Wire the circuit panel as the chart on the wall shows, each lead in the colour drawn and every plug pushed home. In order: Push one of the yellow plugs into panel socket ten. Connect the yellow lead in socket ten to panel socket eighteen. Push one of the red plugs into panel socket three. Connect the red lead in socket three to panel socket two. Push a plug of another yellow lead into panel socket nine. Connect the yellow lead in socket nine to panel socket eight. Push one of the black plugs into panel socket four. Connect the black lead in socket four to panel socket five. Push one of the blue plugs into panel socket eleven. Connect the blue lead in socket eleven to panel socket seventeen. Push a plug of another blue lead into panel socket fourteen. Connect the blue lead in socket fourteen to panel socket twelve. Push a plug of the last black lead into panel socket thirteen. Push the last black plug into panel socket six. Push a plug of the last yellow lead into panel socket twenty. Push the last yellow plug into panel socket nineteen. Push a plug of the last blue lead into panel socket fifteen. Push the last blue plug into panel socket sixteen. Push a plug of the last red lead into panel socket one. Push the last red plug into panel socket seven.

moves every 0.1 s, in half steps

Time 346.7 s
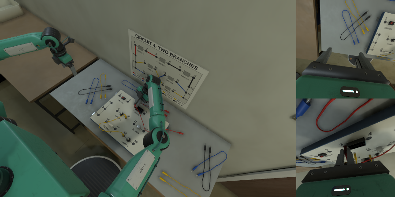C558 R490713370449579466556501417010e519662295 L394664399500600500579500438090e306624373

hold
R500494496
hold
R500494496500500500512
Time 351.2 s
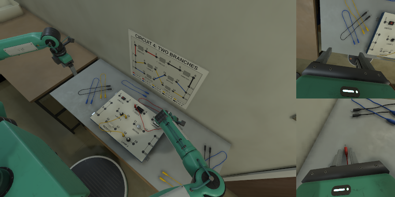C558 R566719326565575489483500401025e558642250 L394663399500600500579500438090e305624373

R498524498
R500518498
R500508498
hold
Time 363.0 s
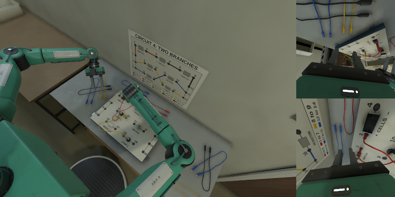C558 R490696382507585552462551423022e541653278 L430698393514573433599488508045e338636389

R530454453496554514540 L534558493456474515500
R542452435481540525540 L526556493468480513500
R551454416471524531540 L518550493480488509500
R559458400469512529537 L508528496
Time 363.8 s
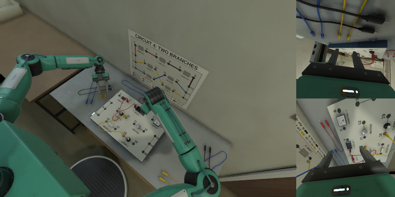C558 R513679345494597525432514428090e557647253 L435710392518558421598500521045e349647391

R568472388486502510500
R570472386488502508500
R570472388488502506500
R570474388490502506500e516478391 L498498498
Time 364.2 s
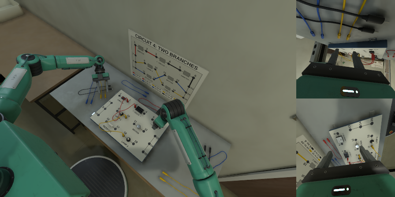C558 R528674322490598517430505429090e563644230 L435710392518559421598500521045e349647391

R570476388492502504500e510480386
R570476388494502504500e502482386
R570476388494502504500e496480382
R570476388496502502500 Le508498502
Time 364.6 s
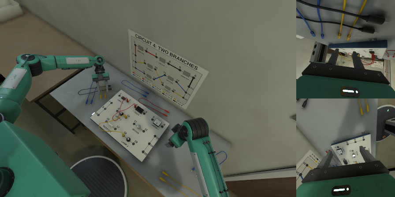C558 R543669299488598514428501430090e564640205 L435710392517559421598500521045e349647391

R568478390496504500500
R568478390
R565480394498504500500
R557482410
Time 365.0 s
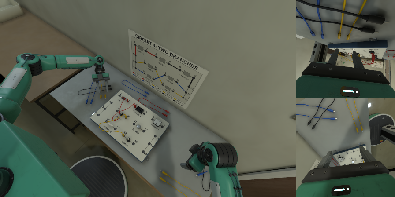C558 R557665276488598514426500432090e558635181 L435710392517559421598500521045e349646391

R542486431
R523492463
hold
hold
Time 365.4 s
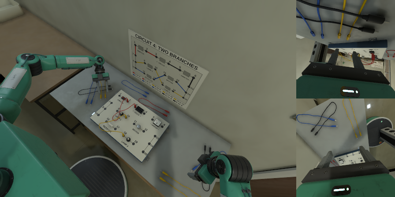C558 R561664270488598513426500432090e555633173 L435710392517559421598500521045e349646391

hold
hold
hold
R496498500
hold
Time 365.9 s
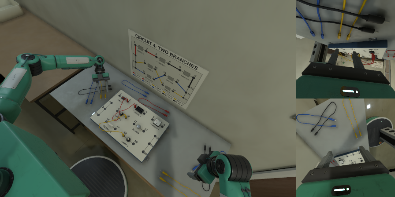C558 R561664270488598513426500432090e555633173 L435710392517559421598500521045e349646391

R496498500
hold
hold
hold
L498514500500500500480
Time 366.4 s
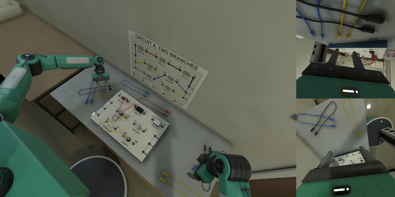C558 R561664270488598513426500432090e555633173 L435710392517559421598500521045e349646391

L498530502
L498542504500502500500
L498546504
L500540502
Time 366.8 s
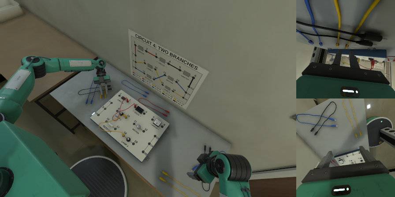C558 R561664270488598513426500432090e555633173 L435719393517558421598500521025e352650390

L498528500
L498520498
L498514498
L500508498
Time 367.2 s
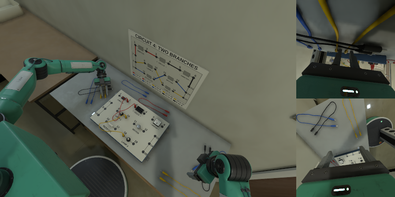C558 R561664270488598513426500432090e555633173 L435723393517558421598500521025e354653390

hold
L500506500500500500475
hold
hold
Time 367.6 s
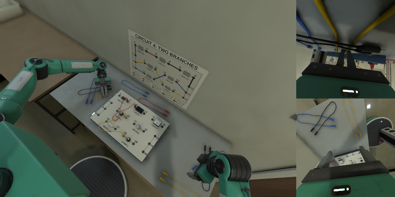C558 R561664270488598513426500432090e555633173 L435723394517558420598500520010e354653390

hold
hold
hold
hold
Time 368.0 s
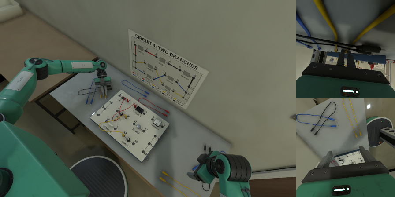C558 R561664270488598513426500432090e555633173 L435723394517558420598500520009e354653390

hold
hold
L498476498e496482504
L498442498500500500500e488466506
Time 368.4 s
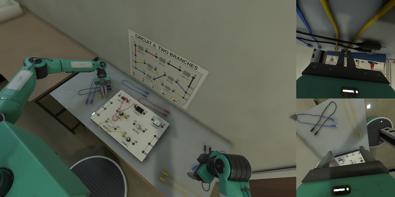C558 R561664270488598513426500432090e555633173 L435720394517558420598500521009e354652390

L500404498502502498500
L500386494506502498500
L502386494520502493500
L504400492534502489500
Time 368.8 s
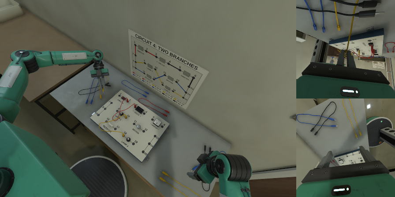C558 R561664270488598513426500432090e555633173 L436698393518566427598495519009e346641391

L506428488546504486500e450444492
L508454486554506484500e458450491
L511480484556510486500
L515494479558510488500
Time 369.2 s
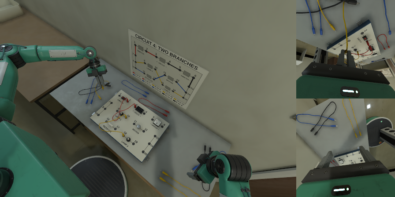C558 R561664270488598513426500432090e555633173 L438690390522587456597479508009e336631389

L519498473560512490500
L523498467558512492500
L531498459558512496500
L536496453558512498500
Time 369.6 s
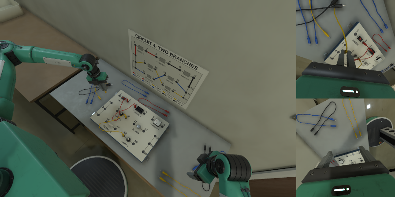C558 R561664270488598513426500432090e555633173 L444690382524597493596475490009e336627389

L542494445556512500500
L544496441554512504500
L546502438554512506500e619474518
L544510441554510508500e640476511
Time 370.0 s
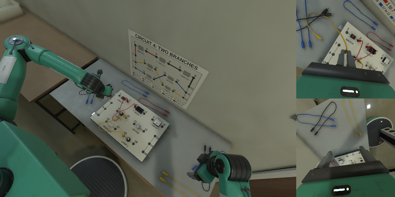C558 R561664270488598513426500432090e555633173 L453690370523593529595485473009e354621392

L542526445554510510500
L536544451548508510500
L523556467530506507500
L507558484514502502500
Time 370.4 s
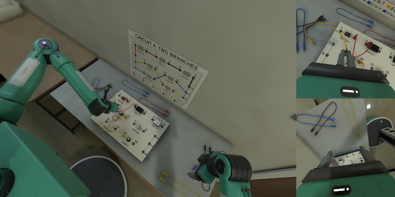C558 R561664270488598513426500432090e555633173 L460700361519582554594500466009e383623392

L498538494
L496512498500500500500
hold
hold
